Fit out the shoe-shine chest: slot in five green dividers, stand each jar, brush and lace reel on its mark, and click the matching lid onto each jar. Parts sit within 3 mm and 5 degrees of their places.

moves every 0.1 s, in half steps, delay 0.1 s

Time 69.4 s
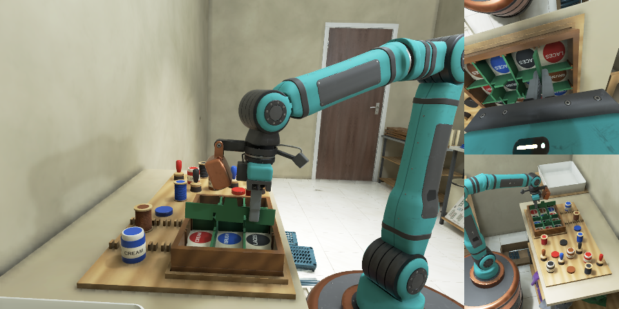C512 R515564395495600500497500400004

R502506500
hold
hold
hold
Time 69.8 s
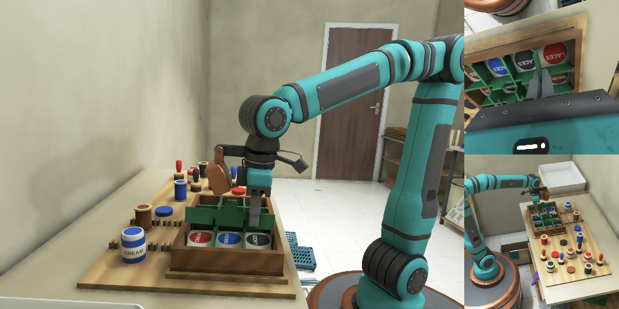C512 R515565395495600501497501400004

R502504502
R502510502
R500514502
R500516500
R502512500
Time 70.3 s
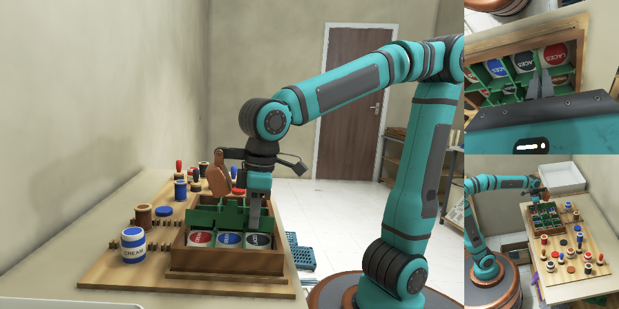C512 R515567395495600501497501400004

R506508502
R506504502500500498500
R504504502500500496500
R502506502500500494500
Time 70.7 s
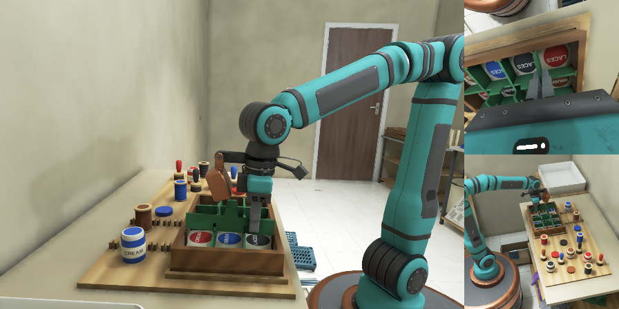C512 R515569395496600500497500400004

R502508500
R502506500500500496500
hold
hold
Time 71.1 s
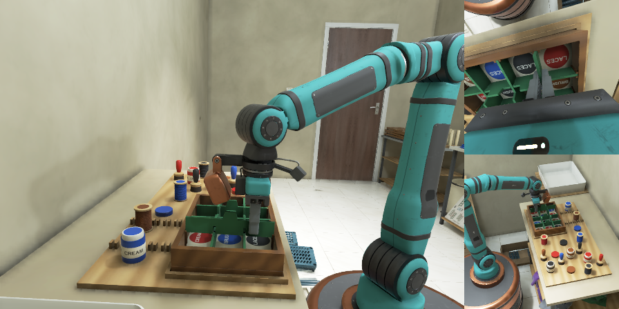C512 R515570395498600500497500400004

hold
R502498502
hold
R502500502
R502504500
R502510500
R502514500
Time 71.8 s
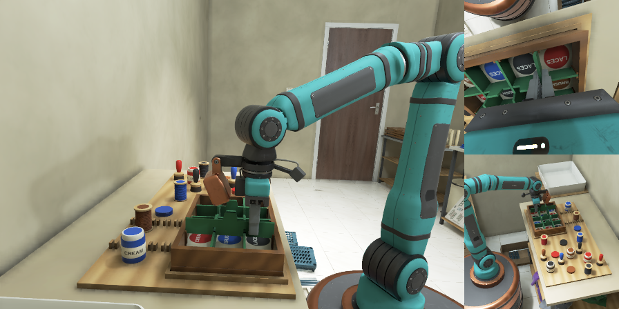C512 R515571395498600500497500400004

R502514502
R502514502
R502512502
R502514500
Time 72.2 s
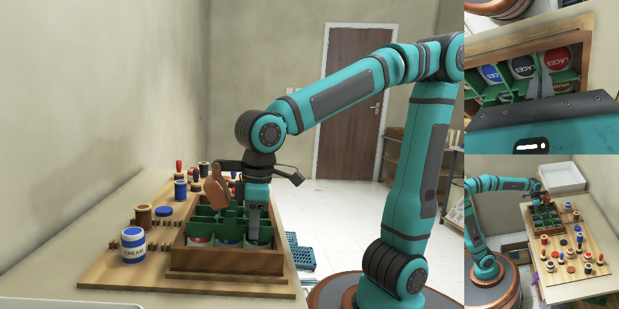C512 R515573395499600500497500400004

R502514500
R502514500
R502512502
R502512502500500498500
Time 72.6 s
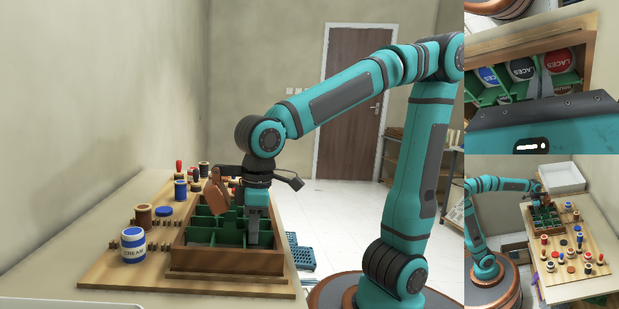C512 R515576395499600500497500400004

hold
hold
hold
R500500500500500502513
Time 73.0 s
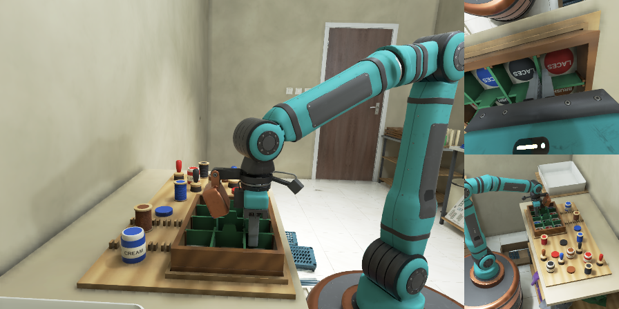C512 R515577395500600500497500400004

hold
hold
hold
R502496502
R502476502
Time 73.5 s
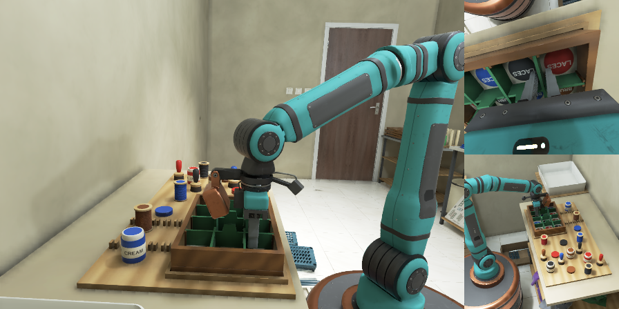C512 R515578395499600500497500400017

R502452502
R498418500
R492396500
R464396497
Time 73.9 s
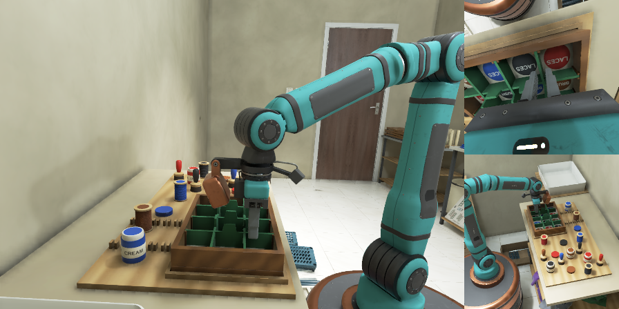C512 R515570395499600500497500400017

R432412496
R398444493500500498500
R380470492500500498540
R372488490500500498540
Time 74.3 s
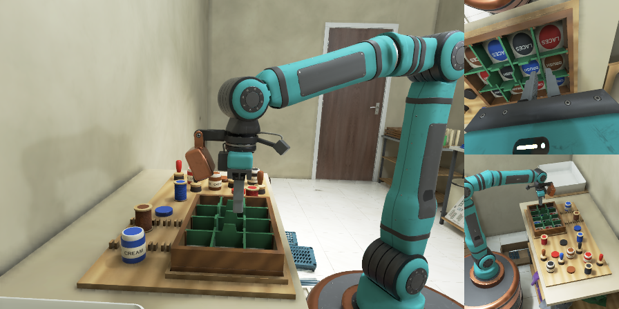C512 R504556394499600500497500400017

R370496490500500500539
R370500492
R370502492
R370504492
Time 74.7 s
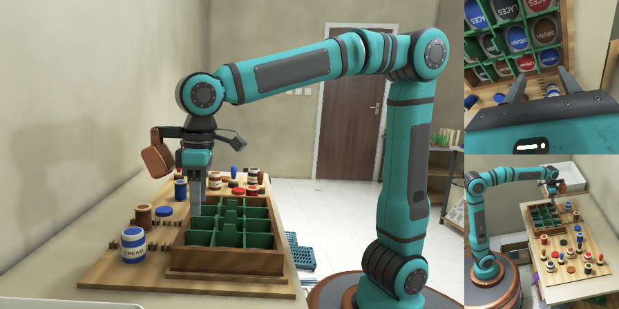C512 R480556392500600500497500400064

R370508492
R372518492
R380530492500500500500
R406540495
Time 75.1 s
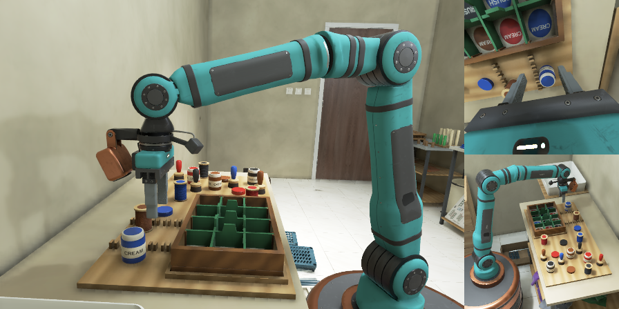C512 R461558391500600500497500400064

R438542496
R470530499
hold
R498504502
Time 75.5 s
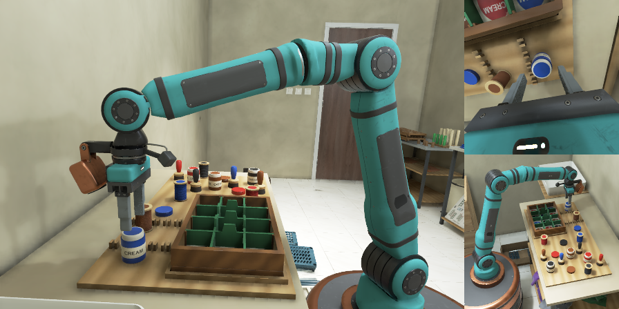C512 R451564390500600500497500400064

hold
hold
hold
R502514500
R500530502
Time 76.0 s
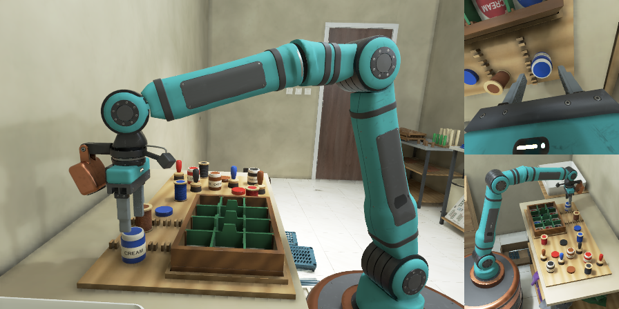C512 R451565390500600500497500400064

R500546502
R500550502
R502542502
R502528500
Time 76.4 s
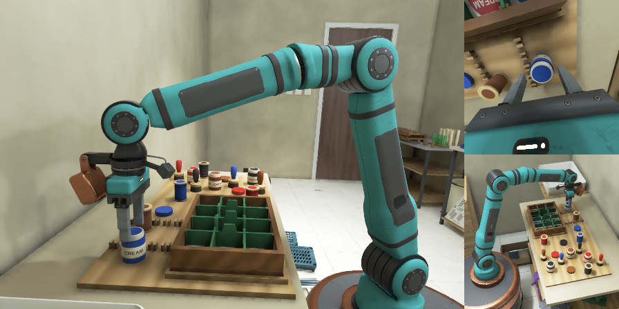C512 R450571390500600500497500400064

hold
hold
hold
R502498502500500500479
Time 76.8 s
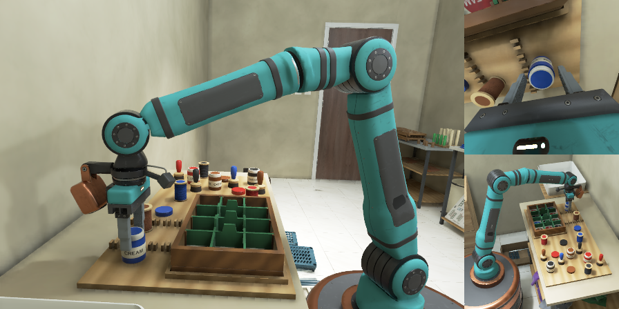C512 R450575390500600500497500400064

hold
hold
hold
hold
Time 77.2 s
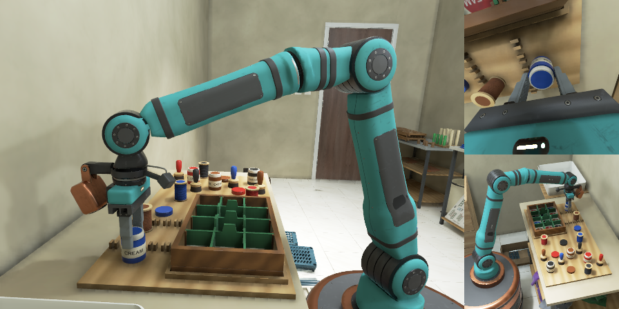C512 R450575390500600500497500400049

hold
R502476500
R504452500
R514418500
R530400499
R554402496
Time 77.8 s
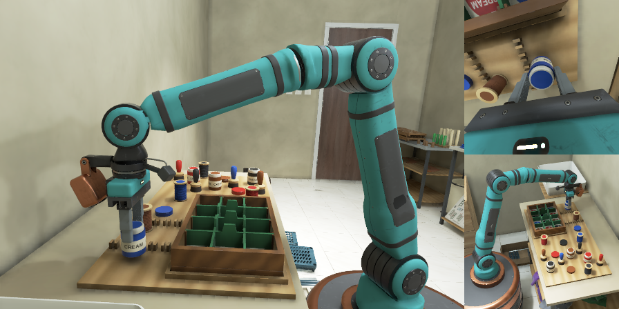C512 R451569390500600500497500400049

R580418493
R602444491
R616466490
R622488488
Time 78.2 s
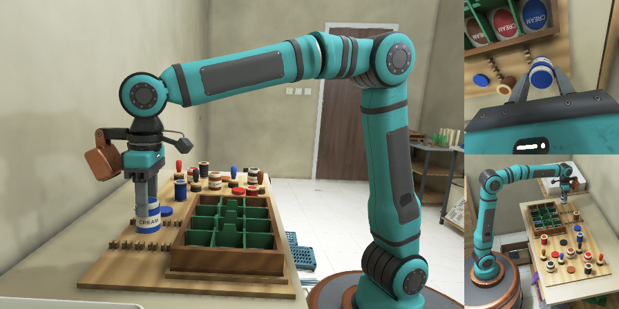C512 R464555389500600500497500400049

R620502488
R598512491
R570516494
R540514497
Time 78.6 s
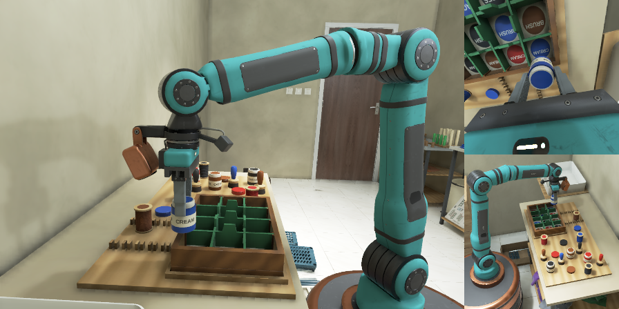C512 R482556387500600501497501400049

R518508499
hold
hold
hold
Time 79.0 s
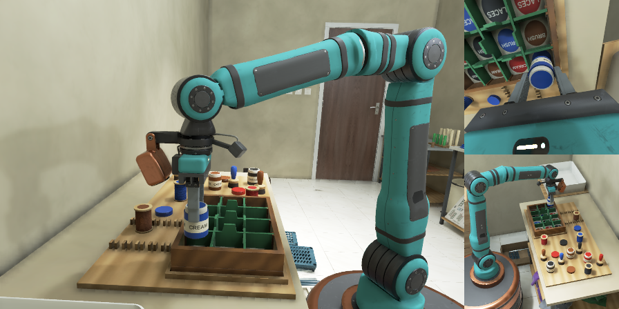C512 R485557387500600500497500400049

R502508502
R502520502
R500540502
R500550502
R500552502
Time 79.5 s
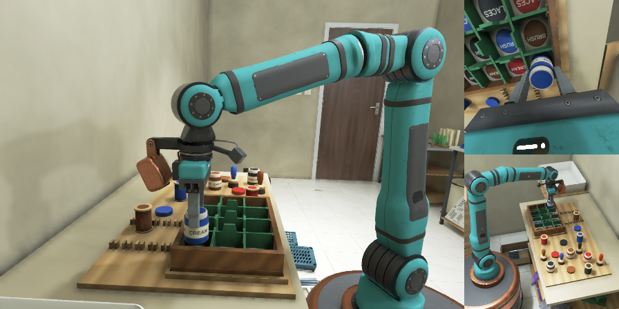C512 R485563387500600500497500400049

R502544502
R502528500
R502518500
hold
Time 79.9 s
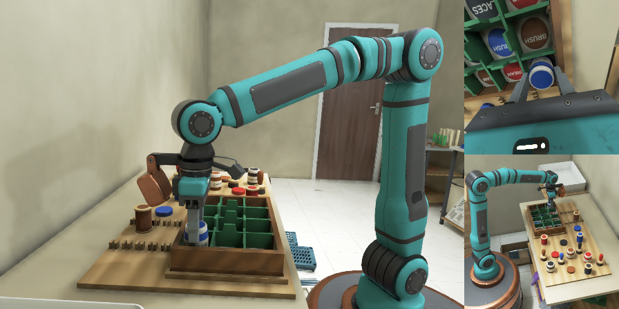C512 R485569387500600500497500400049

hold
hold
R502500502498500500511
hold
hold
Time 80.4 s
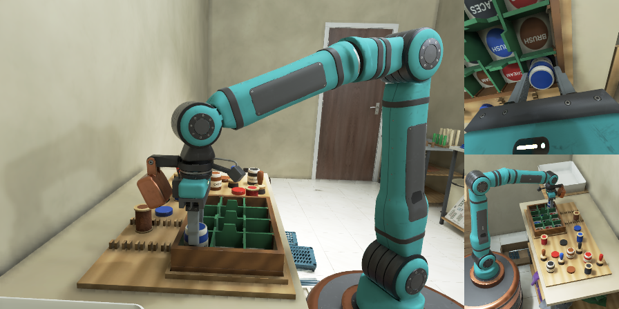C512 R485569387500600500497500400057

hold
R502484500
R502458500
R500426510
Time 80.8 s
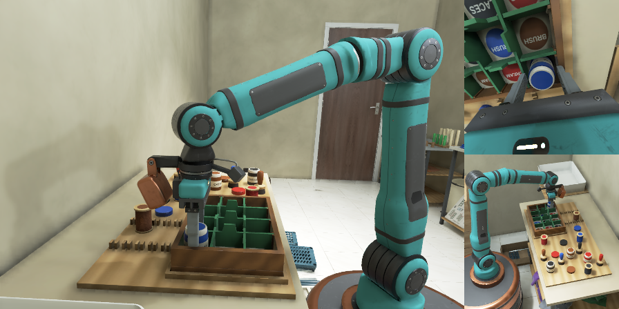C512 R485569387500600500497500400060

R501398524
R502400554
R505420590
R504452622500500500504
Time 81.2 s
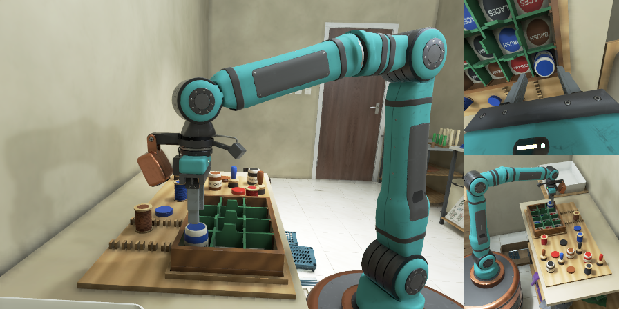C512 R485555391500600500497500400060

R504478640
R505492646
R505498648
R505498648
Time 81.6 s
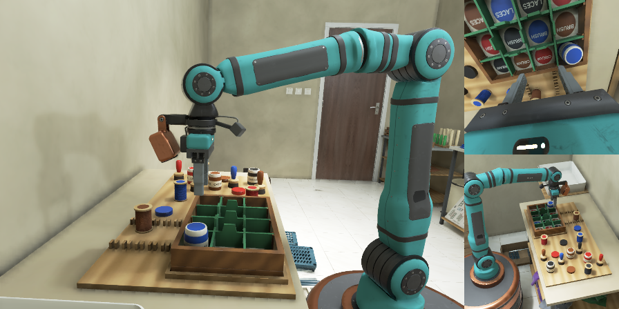C512 R485551410500600499497499400064

R505498648
R505500648
R503500648
R503500648
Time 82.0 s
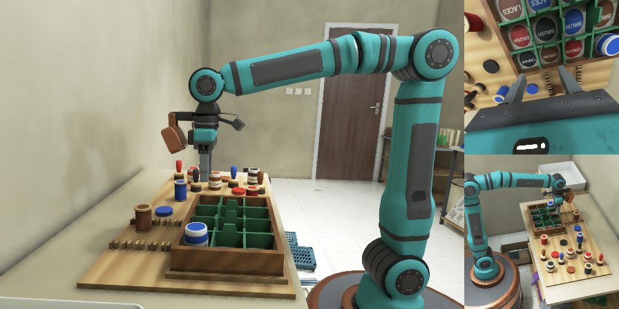C512 R486551433500600499497499400064

R503498648
R505500648
R505502648
R505506648
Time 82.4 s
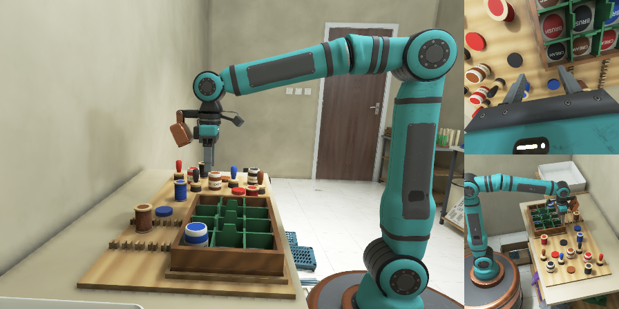C512 R486550457500600499497499400064

R503508648
R503512648
R503514648
R505524646
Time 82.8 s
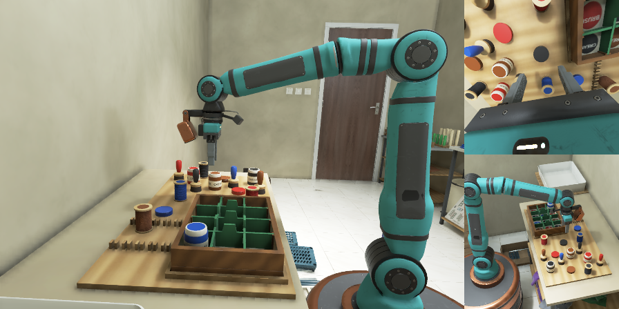C512 R486552480500600499497499400064

R505536642
R504546620
R503550586
R502542548
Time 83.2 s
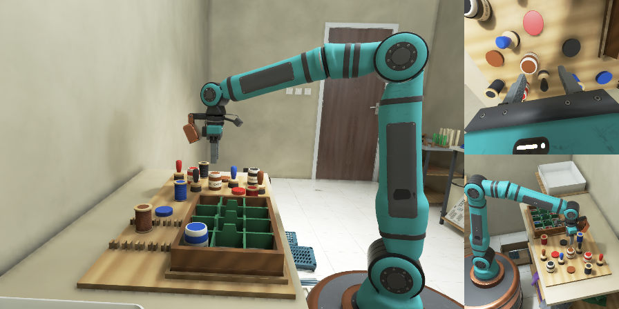C512 R487558505500600499497499400064

R503526520
hold
hold
hold
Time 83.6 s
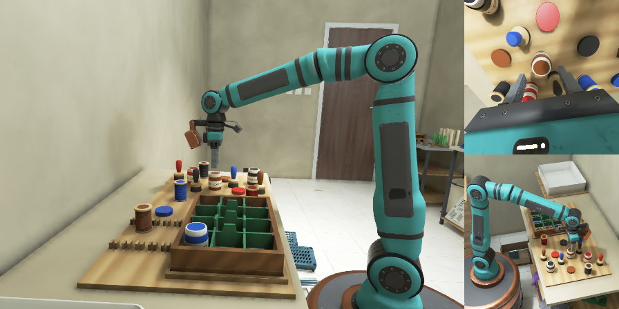C512 R487562509500600499497499400064

hold
hold
hold
R502496496
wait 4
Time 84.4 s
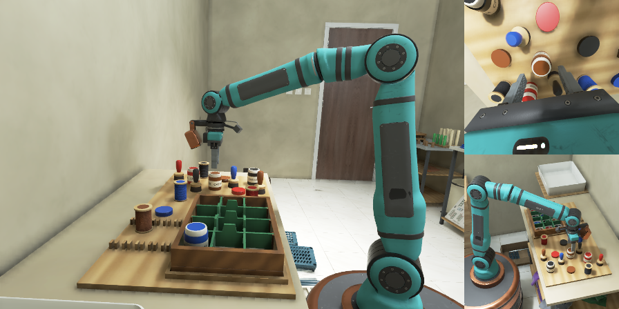C512 R487562509500600500497500400064

R502516500
R500536500
R500556500
R500562500
R502552498
